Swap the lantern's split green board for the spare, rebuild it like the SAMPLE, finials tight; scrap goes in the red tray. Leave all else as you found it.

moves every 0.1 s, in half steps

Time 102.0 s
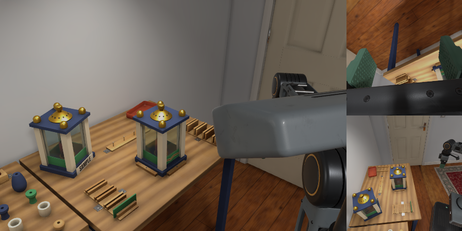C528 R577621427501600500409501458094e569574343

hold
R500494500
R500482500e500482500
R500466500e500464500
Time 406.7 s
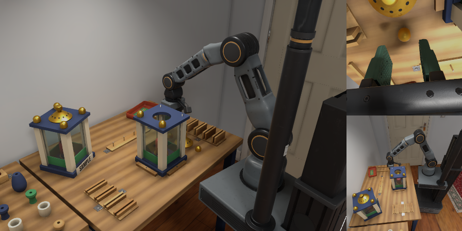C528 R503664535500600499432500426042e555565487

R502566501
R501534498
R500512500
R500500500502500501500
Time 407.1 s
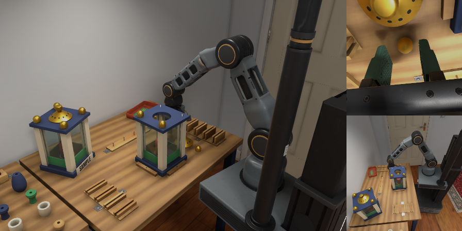C528 R503671535500600500432500427042e551568490

R500500500
hold
R499504502
R489524510
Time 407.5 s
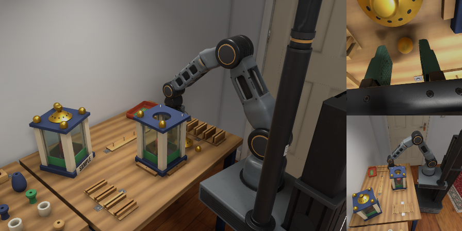C528 R503672535500600500432500427042e551568490

R481544519
R486552515
R496546507
R500526500
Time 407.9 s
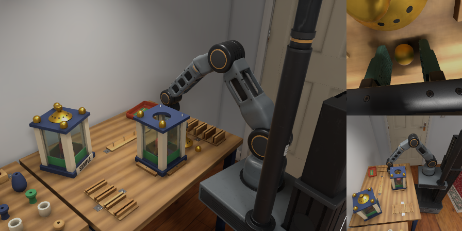C528 R500682538500600500432500426042e546573495

hold
hold
R500500500500500500460
R500500500500500500460
R500500500500500500460
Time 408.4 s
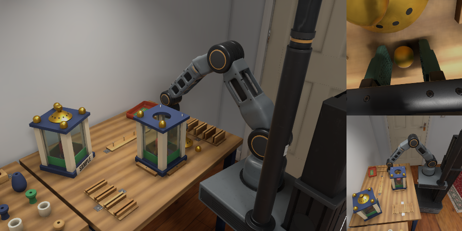C528 R500682537500600500432500427042e546574495

hold
R500500500500500500467
hold
hold
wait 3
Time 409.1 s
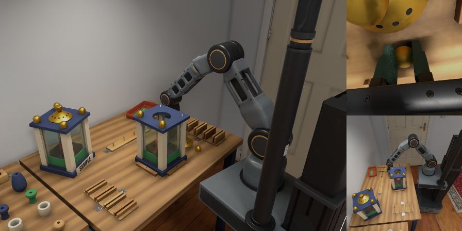C528 R500682537500600500432500427024e546574495

R500474500500482500500
R500444500500460500500
R501422498500432500500
R499414497500408500500
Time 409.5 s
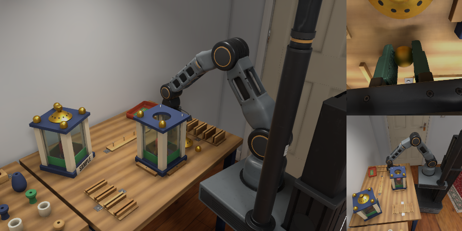C528 R500672537500600500456500410024e549570492

R498410496500396500500
R496408495500392500500
R495408492500390500500
R495408490502392501500
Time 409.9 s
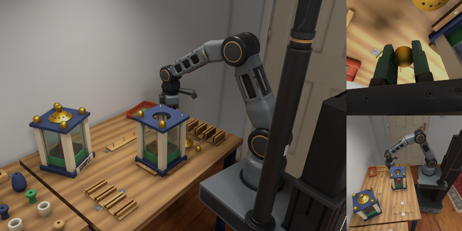C528 R500652536500600500532500405024e556564485

R494410484502392501500
R493410481500392500500
R489412476501390498500
R486414470500390500500
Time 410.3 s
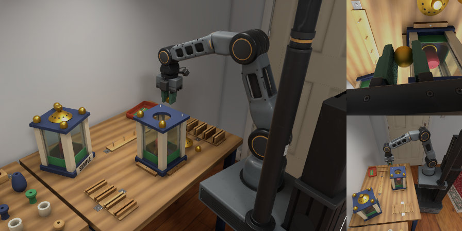C528 R498633532500600500590500457024e561560479

R483422460500392500500
R479432451500394500500
R474458438500396500500
R471486434500400500500
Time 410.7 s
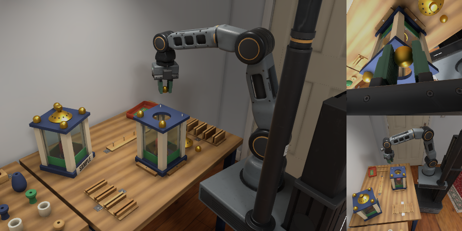C528 R494619522500600500594500534024e563558474

R478514450499418502500
R488528471499440502500
R496522488499468502500
R499508497
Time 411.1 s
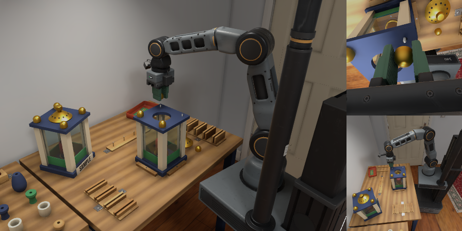C528 R490623514500600500569500572024e563558472

hold
hold
R503514499
R503528499
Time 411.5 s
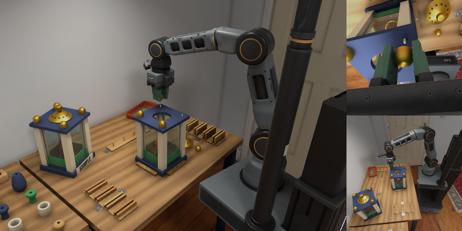C528 R491624514500600500569500572024e563558472

R503530499
R502522501
R502516501
R500512500
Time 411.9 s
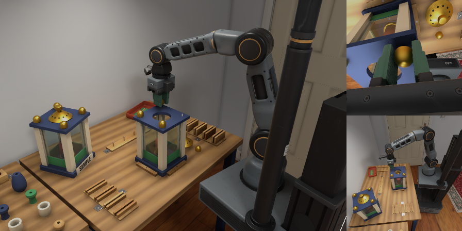C528 R491629514499600500569501572024e562558473

hold
hold
hold
hold
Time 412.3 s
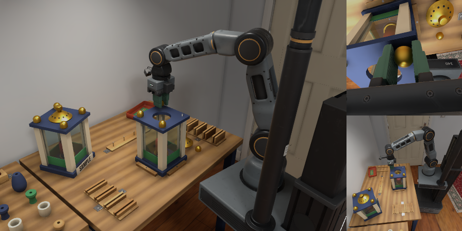C528 R491630514500600500569500572024e562558473

R500504500
R500506500501508498500
R500504500501550498500
R502504501500594500500
